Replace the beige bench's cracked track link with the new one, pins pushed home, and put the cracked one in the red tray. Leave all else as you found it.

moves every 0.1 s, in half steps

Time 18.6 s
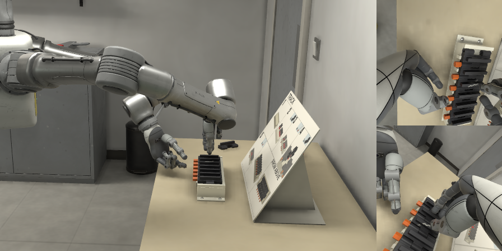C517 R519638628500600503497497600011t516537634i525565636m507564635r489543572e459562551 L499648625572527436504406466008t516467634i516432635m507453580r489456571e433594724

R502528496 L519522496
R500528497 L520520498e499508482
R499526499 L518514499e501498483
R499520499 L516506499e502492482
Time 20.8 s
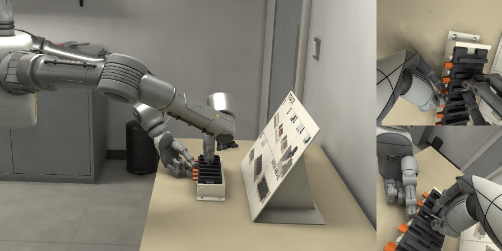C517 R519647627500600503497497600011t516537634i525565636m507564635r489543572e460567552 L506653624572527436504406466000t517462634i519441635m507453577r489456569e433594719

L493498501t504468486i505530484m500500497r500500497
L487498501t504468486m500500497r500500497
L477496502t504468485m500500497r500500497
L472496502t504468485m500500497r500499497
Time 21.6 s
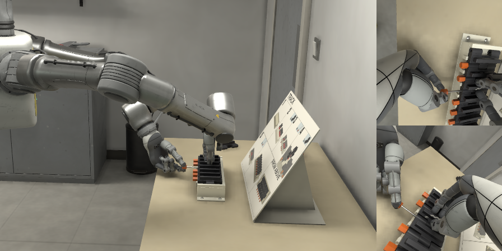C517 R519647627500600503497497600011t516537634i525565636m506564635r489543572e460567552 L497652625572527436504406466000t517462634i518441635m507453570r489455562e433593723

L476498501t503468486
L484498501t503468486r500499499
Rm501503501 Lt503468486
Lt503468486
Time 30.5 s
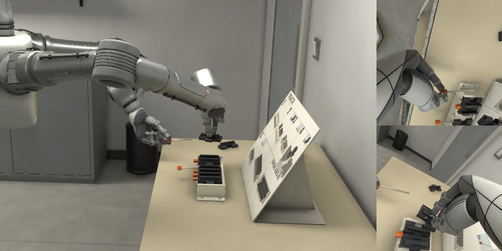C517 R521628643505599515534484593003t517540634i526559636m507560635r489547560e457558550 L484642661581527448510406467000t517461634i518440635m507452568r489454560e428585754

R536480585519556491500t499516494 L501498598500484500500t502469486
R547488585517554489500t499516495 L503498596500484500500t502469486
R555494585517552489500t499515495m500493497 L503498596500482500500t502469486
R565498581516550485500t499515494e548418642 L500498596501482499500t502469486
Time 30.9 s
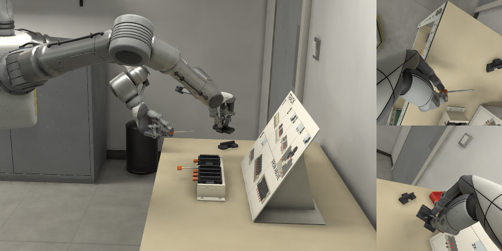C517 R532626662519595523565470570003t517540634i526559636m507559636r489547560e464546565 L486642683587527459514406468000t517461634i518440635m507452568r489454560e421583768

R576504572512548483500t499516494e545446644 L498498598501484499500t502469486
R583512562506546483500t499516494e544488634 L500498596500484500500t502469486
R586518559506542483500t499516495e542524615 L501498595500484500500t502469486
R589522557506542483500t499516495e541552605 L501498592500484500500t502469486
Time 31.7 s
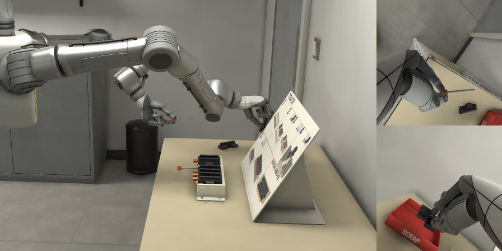C517 R572635687547587513585451522003t517540634i526559636m507560636r489547560e479557610 L486642718594527477520406472000t517461634i518440635m507452568r489454560e404580788

R584530539502530487500t499516494e510618598 L498500513501498499500t502469486
R574528535500526489500t499516494e497608602 Lt502469486e499502501
R550516527502518490500t499516494m499493497e490592580 Lt502469486
R526508516500512492500t499516494e488576552 Lt502469486
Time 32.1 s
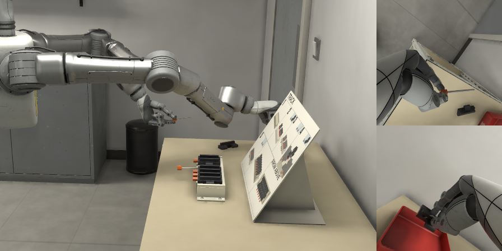C517 R586640694553585505584447508003t517540634i526559636m507559635r489547560e479577628 L487642719594527478520406472000t517461634i518440635m507452568r489454560e404580789

R510502505t499516494e491548528 L497496497500500500500t502469486
Rt499515495e494524517 Lt502469486
Rt499515495 Lt502469486
Rt499516495 L497498500t502469486
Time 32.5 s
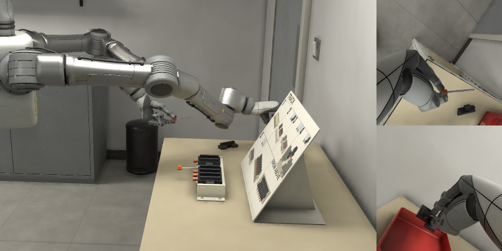C517 R587640694555584504583445507003t517540634i526559636m507559635r489547560e478582630 L487642719594527478520406472000t517461634i518440635m507452568r489454560e404580789

R496500498t499516494 Lt502469486
R496506498t499516494 Lt501469486
R497514497t499516494 Lt501469486
R497526497t499516494 Lt501469486
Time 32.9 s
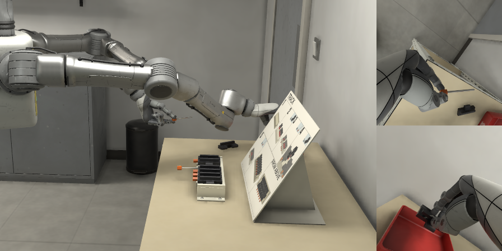C517 R587643694555584504583445507003t517540634i526559636m507559636r489547560e478583631 L486642719594527478520406472000t517461634i518440635m507452568r489454560e404580789

R494536497t499516494 Lt501469486
R494538497t498516494 Lt501469486
R494536497t498516494 Lt501469486
R496526498t498516494 Lt501469486
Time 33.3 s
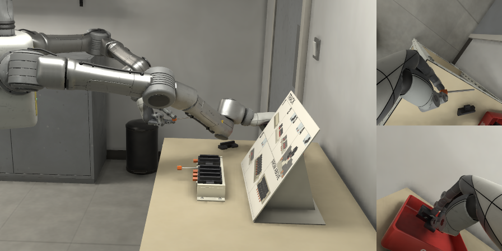C517 R587651694555584504583445507003t517540634i526559636m507559635r489547560e477591632 L486642719594527478520406472000t517461634i518440635m507452568r489454560e404580789

R496518498t498516494 Lt501469486
R496510498t498516494i499492497 Lt501469486
R496506498t498515494 Lt501469486
Rt498515494 Lt501469486
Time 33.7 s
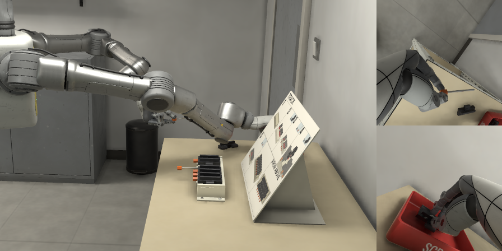C517 R587654694555584504583445507003t517540634i527559636m507560636r489547560e476594633 L486642719594527478520406472000t517461634i518440635m507452568r489454560e404580789

Rt498515494 Lt501469486
Rt498515495 Lt501469486
R494498497t498515495 Lt501469486
Rt498515495 Lt501469486
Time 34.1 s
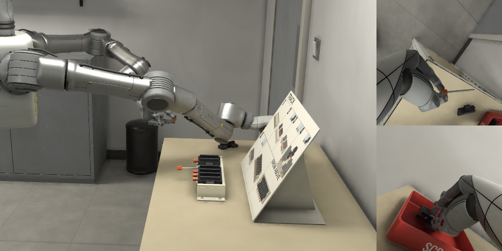C517 R587654694555584504583445507003t517540634i527559636m507560636r489547560e476594633 L486642719594527478520406472000t517461634i518440635m507452568r489454560e404580789

Rt498515495 Lt501469486
Rt499511496i498495498m499495497 Lt501469486
Rt500503499i500498499m500498499 Lt501469486
Rt500499500i500501500m500501500 Lt501469486
Lt501469486
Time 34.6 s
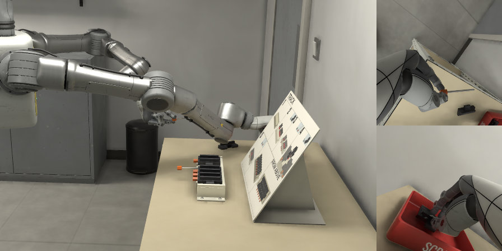C517 R587654694555584504583445507004t517540634i527560636m507561636r489547560e476594633 L486642719594527478520406472000t517461634i518440635m507452568r489454560e404580789

Rt500498500i500501500m500501500 Lt501469486
Lt501469485
Rt499495500i500503499m500503499 Lt501469485
R496498498t499492500i499506499m500506499r500498503 Lt501469486
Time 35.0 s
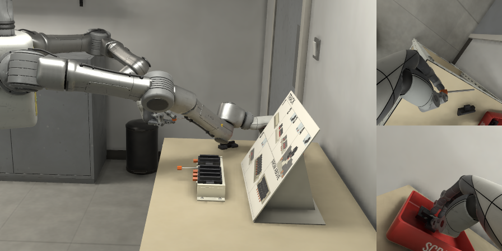C517 R587654694555584504583445507007t517539633i527562636m507562636r489547560e476594633 L486642719594527478520406472000t517461634i518440635m507452568r489454560e404580789

Rt498491501m500505500r500497507 Lt501469486
Rt498491501i499503500r500497507 Lt501469486
R496498498t498491502r500499506 Lt500469486
R496492498m500499500r500500504 Lt500469486
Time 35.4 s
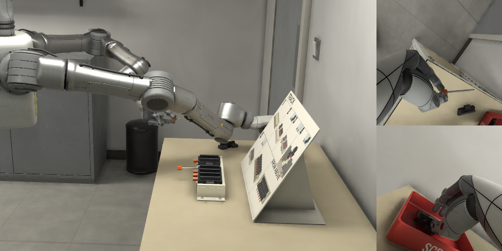C517 R587653694555583504583445507016t516535633i526567635m507567636r489543568e476594633 L486642719594527478520406472000t517461634i518440635m507452568r489454560e404580789

R496484498t498491502r500500503 Lt500469486
R497470497e503480503 Lt500469486
R496454498t500499501r500500501 Lt500469486
R490442498501504501500t501505500 Lt500469486
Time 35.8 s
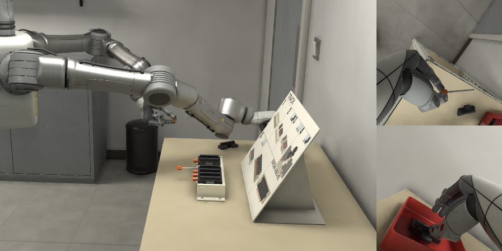C517 R587648694555583504583445507024t515527635i526567635m507566635r489543571e478588632 L487642719594527478520406472000t517461634i518440635m507452568r489454560e404580789

R483444502501508504500t501507499 Lt500469486
R472454505501518510500t501506499 Lt500469486
R456468511501528516500e493458537 Lt500469486
R439480516501540521500 Lt500469486
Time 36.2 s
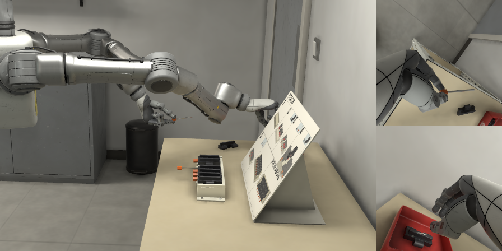C517 R582639695550587499587450495017t516534634i526567635m507566635r489544571e478577632 L486642719594527478520406472000t517461634i518440635m507452568r489454560e404580789

R427488519502548526500 Lt500469486
R419496519503552527500 Lt500469486
R417498517506552527500 Lt500469486
R419498516508552526500 Lt500469486
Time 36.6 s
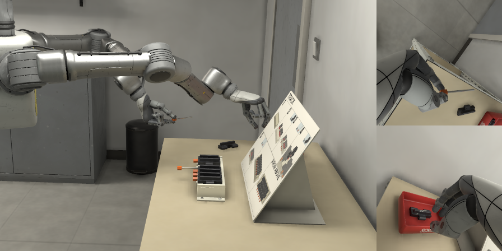C517 R565638699531595489587468462016t516534634i526567635m507566635r489544571e475573644 L486642719594527478520406472000t517461634i518440635m507452568r489454560e404580789

R419498513512554524500 Lt500469486
R419498513513554523500e473510564 Lt500469486
R422500510515550522500e476506553 Lt500469486
R429508509514544517500 Lt500469486
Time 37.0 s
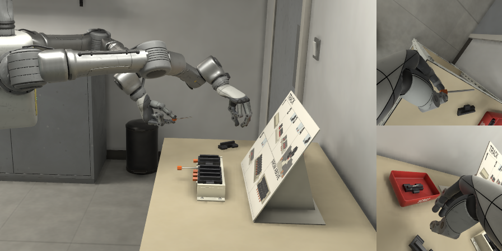C517 R548638702511599492570487429016t516534634i526567635m507566635r489544571e471572653 L486642719594527478520406472000t517461634i518440635m507452568r489454560e404580789

R440518507511538514500 Lt500469486
R459528503508526512500 Lt500469486
R475532499505514506500 Lt500469486
R487528495503508503500 Lt500469486
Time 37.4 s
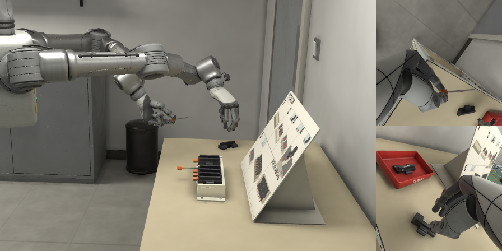C517 R539644704502600497555496417016t516534634i526567635m507566635r489544571e470576656 L486642719594527478520406472000t517461634i518440635m507452568r489454560e404580789

R495518494 Lt500469486
Lt500469485
Lt499469485
R497498497 Lt499469486
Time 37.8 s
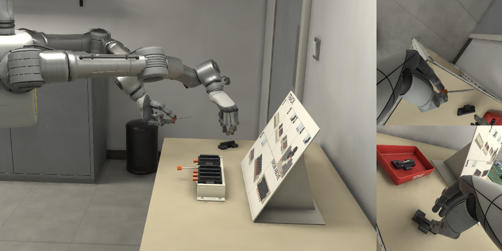C517 R539646703502600498554497416016t516534634i526567635m507566635r489544571e469578656 L486642719594527478520406472000t517461634i518440635m507452568r489454560e404580789

Lt499469486
Lt499469486
Lt499469486
Lt499469486
R495498494 Lt499469486
R495498491 Lt499469486
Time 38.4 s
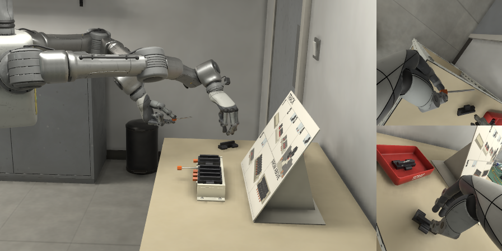C517 R539646703502600498554497416016t516534634i526567635m507566635r489544571e469578656 L486642719594527478520406472000t517461634i518440635m507452568r489454560e404580789

R496498493 Lt499469486
Lt499469486
Lt499469486
Lt499469486
R496500496 Lt499469486
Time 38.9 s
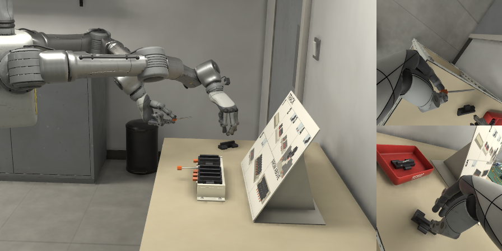C517 R539646703502600498554497416016t516534634i526567635m507566635r489544571e470577656 L486642719594527478520406472000t517461634i518440635m507452568r489454560e404580789

R497504494 Lt499469486
R497512494 Lt499469486
R499520496 Lt499469486
R500524494 Lt499469485
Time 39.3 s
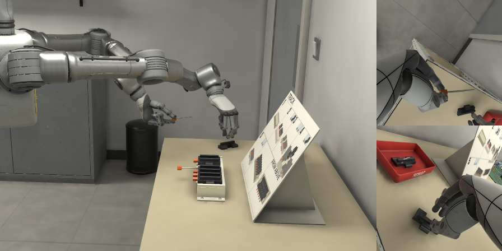C517 R539650702501600497554497416016t516534634i526567635m507566635r489544571e469580656 L486642719594527478520406472000t517461634i518440635m507452568r489454560e404580789

R499526493 Lt499469485
R497524494 Lt499469486
R496520496 Lt499469486
R496512496 Lt499469486
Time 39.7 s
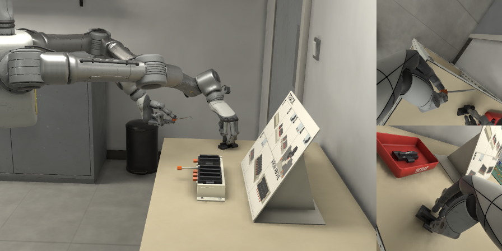C517 R539655702501600497554497416016t516534634i526567635m507566635r489544571e469584657 L486642719594527478520406472000t517461633i518440635m507452568r489454560e404580789

R497506497 Lt499469486
R497504497 Lt499469486i506531483
Lt499469486
Lt498469486
Lt499469486
Lt498469486
Rt500499500i500498500m500497500 Lt498469486
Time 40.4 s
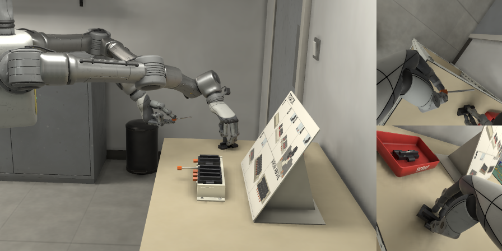C517 R539656702502600498554497416016t516534634i526567635m507566635r489544571e468585657 L486642719594527478520406472000t517461633i518441635m507452568r489454560e404580789

Ri500496500m500495500 Lt498469486
Ri500496500m500495500 Lt498469485
Ri500495500m500495500 Lt498469485
Ri500495500m500495500 Lt498469486
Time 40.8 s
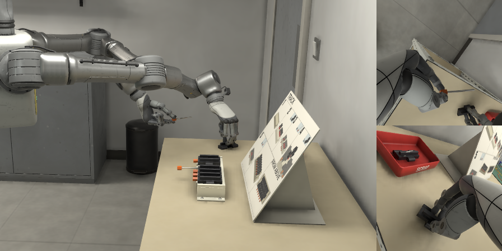C517 R539656702502600498554497416010t516534634i526561635m507560636r489544571e468585657 L486642719594527478520406472000t517461633i518441635m507452568r489454560e404580789

Ri500495500m500494500 Lt498468486
Ri500495500m500499499 Lt498468486
Rt500503500i500499500m500498499 Lt498468486
R494496497t501509498i499498499m499496498r500500499 Lt498468485
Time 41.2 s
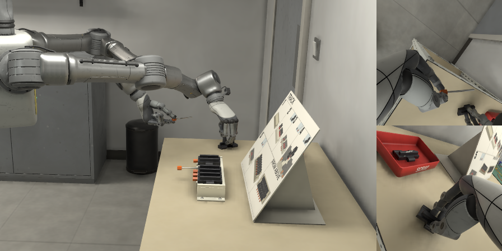C517 R539656702502600498554497416009t516533634i526558636m507558635r489544571e468585657 L486642719594527478520406472000t517462634i518441635m507452568r489454560e404580789

R494492497t501508498r500500497 Lt498468485
R496482496t501508498i499496498m499495498 Lt498468485
R499468496t500508498i499495498r500500497 Lt498468485
R499458496t500509498m500495498r500500497e498476504 Lt498468485
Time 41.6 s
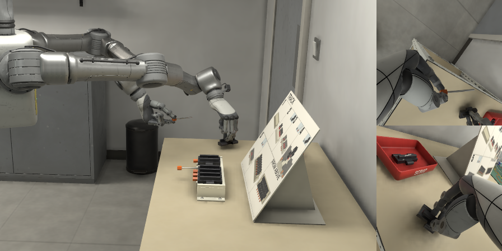C517 R539652702502600498554497416004t516536634i525557635m506556635r489544568e469582656 L486642719594527478520406472000t517461634i518441635m507452568r489454560e404580789

R496452496500498500500t500510497r500500497 Lt498468485
R495448494500496500500t500512496i499494498m500494497r500500497 Lt498468485
R495450486500490500500t501513496r500501497 Lt498468485
R492456474500478500500t500514496i498493498m499493497 L499500493t498468485
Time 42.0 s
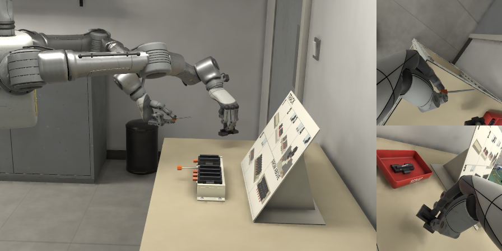C517 R539642701503600497559496419004t516537634i526557635m507556635r489544564e472573651 L486642719594527478520406472000t517461634i518441635m507452568r489454560e404580789

R490462460500466500500t501515495i498493497m499492496r500501498 L498500483500502500500t498468485
R486468450501454501500t500515495r500501498 L497498465500506500500t498468485
R483474441500446503500t500515495r500501498e522450386 L496498443500510500500t498468485e528502471
R482476437500442503500t500515495r500501498 L497498423500512500500t498468485e538504459
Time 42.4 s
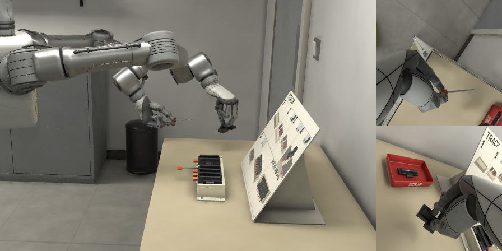C517 R536635690503600498583496445003t516537634i525557635m507556635r489546561e478562629 L486642710592527473518406471000t517461634i518441635m507452568r489454560e407580786

R481478439501442501500t500514495r500501499 L497498409500514500500t498468485e544506450
R481482439501442501500t500514495 L496498402500516500500t497468485
R482484437500440503500t500514495 L495498401500518500500t497468485
R482486440500442503500t500515496 L493498402500518500500t497468485
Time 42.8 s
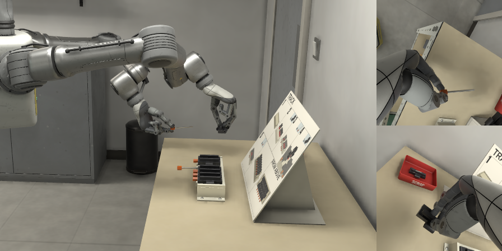C517 R533632677503600499599497485003t516537634i525557635m507555635r489546560e478555602 L486642689588527462515406469000t517461634i518441635m507452568r489454560e416582775

R482486440501442501500t500515496 L495498401500518500500t497468485
R482488440500440500500t500515496e472490394 L495498401500516500500t497468485e540506435
R482492440500440500500t500515495e466490403 L493498402499516499500t497468485e533504433
R482492440501440501500t500515495e463494408 L495498404499518499500t497468485
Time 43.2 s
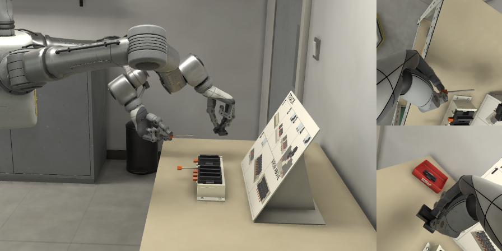C517 R529630664503600500596497529003t516537634i525557635m507556635r489546560e472552579 L485642667583527451511406467000t517461634i518441635m507452568r489454560e425583760

R482494440501440501500t499515495e462494415 L495498404500518500500t497468485
R482496440501442501500t499515495e461490429 L493502408500516500500t497468485
R482498440501442501500t499515495e462484442 L493508413500516500500t497468485
R483502441501442501500t499515495e466476458 L495512422499514499500t497468485
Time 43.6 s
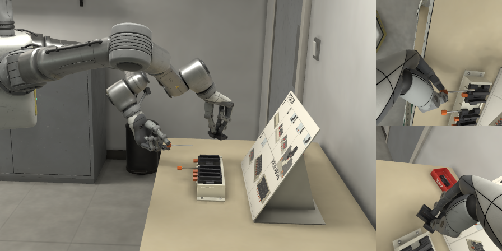C517 R526629651502600502575497567003t516537634i525557635m507556635r489546560e463550563 L484643646577527442507406466000t517461634i518441635m507452568r489454560e431585746

R485502446500444500500t499515495e474472475 L498516433499512499500t497468485
R486502447500446500500t499514495e479474484 L498520445500512500500t497468485
R486504447500448500500t499514495e486502480 L501520460500510500500t497468485
R485506449499448501500t499515495i499493498e492530474 L505520470t497468485
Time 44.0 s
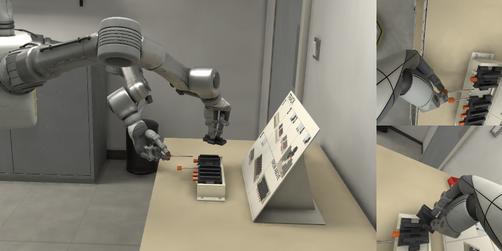C517 R523631640502600503543497590003t516537634i525557635m507556635r489546560e458546556 L485648635572527436504406466000t517461634i518441635m507452568r489454560e432588736

R483510447499446501500t499515495 L509522480500502500500t497468485
R483510447500444503500t499515495 L509520489500502500500t497468485
R483514456500450503500t499515495 L506514497t497468485
R487520466501460501500t499515495 L503508500t497468485
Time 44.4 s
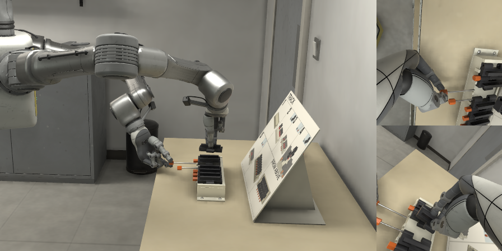C517 R520634629501600503506497600003t516537634i526557635m507556635r489546560e456554551 L487652632572527436504406465000t517461634i518441635m507452568r489454560e433591732

R491526478500474500500t499515495 Lt497468485
R495528489499486501500t498515495 Lt497468485
R497522497t498515495 Lt497468485
R497514503t498515495 Lt496468485
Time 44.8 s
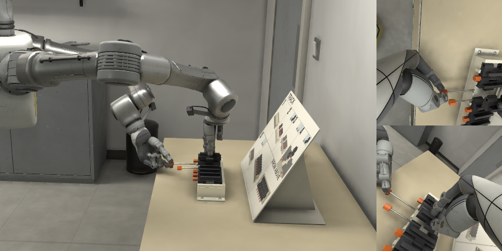C517 R519640627500600503497497600003t516537634i526557635m507556635r489546560e458558552 L487652632572527436504406465000t517461634i518441635m507452568r489454560e433592732

R497506503t498515495 Lt496468485
Rt498515495 Lt496468485
Rt498515495 Lt496468485
Rt498515495 Lt496468485
Rt498515495 Lt496468485
Rt498515495 Lt496468485
R497496503t498515495 Lt496468485
R498496504t498515495 Lt496468485
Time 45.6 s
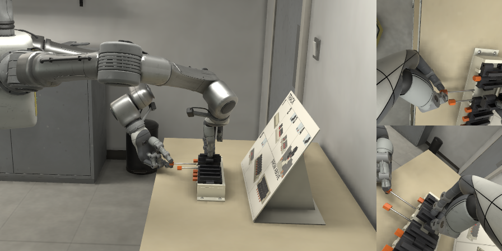C517 R519640627500600503497497600003t516537634i526557635m507556635r489546560e458558552 L487652632572527436504406465000t517461634i518441635m507452568r489454560e433592732

R498496504t498515495 Lt496468485
Rt498515495 Lt496468485
Rt498515495 Lt496468485
Rt498515495 Lt496468485
R497498503t498514495 Lt496468485
R496500504499498499500t498514495 Lt496468485
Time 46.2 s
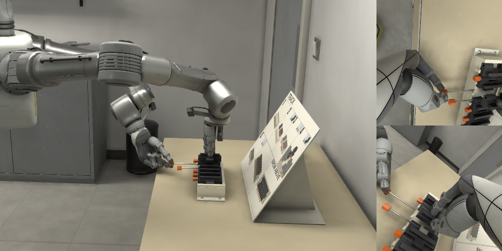C517 R519640628500600503497497600003t516537634i526557635m507556635r489546560e459558552 L487652632572527436504406465000t517461634i518441635m507452568r489454560e433592732

R496504504496498498500t498515495 Lt496468485
R496508504496498498500t498515495 Lt496468485
R496510504t498515495 Lt496468485
R496508501t498515495e505498509 Lt496468485
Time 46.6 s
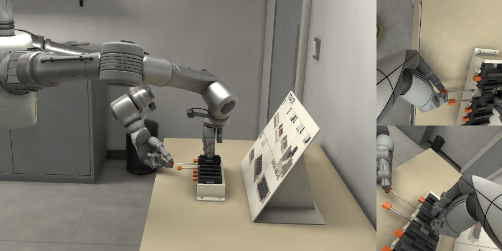C517 R519642628501600501496499600003t516537634i526556635m507556635r489546560e459559553 L487652632572527436504406465000t517461634i518441635m507452568r489454560e433592732

R497504500t497515495e505498509 Lt496468485
R499500501499500499500t497515495e505504506 Lt496468485
Rt497515495 Lt495468485
Rt497515495 Lt495468485
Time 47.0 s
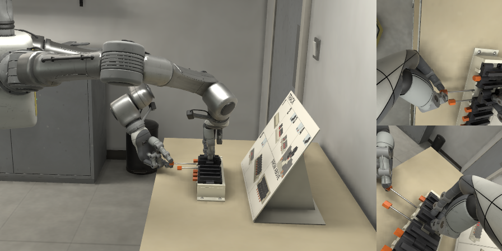C517 R519643628501600500496500600003t516537634i526556635m507556635r489546560e460558554 L487652632572527436504406465000t517461634i518441635m507452568r489454560e433592732

R496498501t497515495 Lt495468485
Rt497515495 Lt495468485
Rt497515495 Lt495468485
R499500501t497515495 Lt495468485
R500502500500502503500t497515495 Lt495468485
R500502500t497515495 Lt495468485
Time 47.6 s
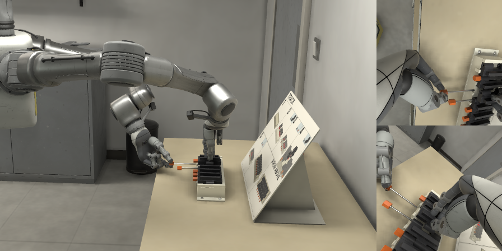C517 R520644628500600500496500600003t516537634i526556635m507556635r489546560e460559554 L487652632572527436504406465000t517461634i518441635m507452568r489454560e433592732

R497502500t497515495 Lt495468485
Rt497515495i498493497 Lt495468485
R494500500t497515495 Lt495468485
R493500501t497515495 Lt495468485
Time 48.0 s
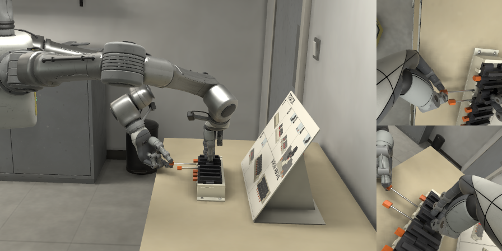C517 R519644628500600500497500600003t516537634i526556635m507555635r489546560e460559554 L487652632572527436504406465000t517461634i518441635m507452568r489454560e433592732

Rt497515495 Lt495468485
R496498501t497515495 Lt495468485
R499500501t497515495 Lt495468485
R499504501t497515495 Lt495468485
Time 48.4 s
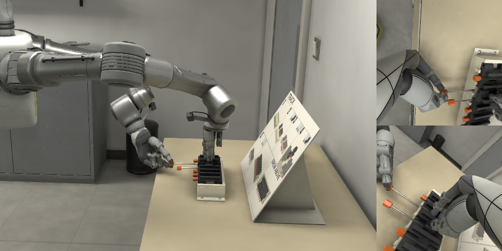C517 R519645628500600500497500600003t516537634i526556635m507555635r489546560e460559554 L487652632572527436504406465000t517461634i518441635m507452568r489454560e433592732

R499506501t497515495 Lt495468485
R499506501t497515495 Lt495468485
R499506501t496515495 Lt495468485
R496504501t496515495 Lt495468485
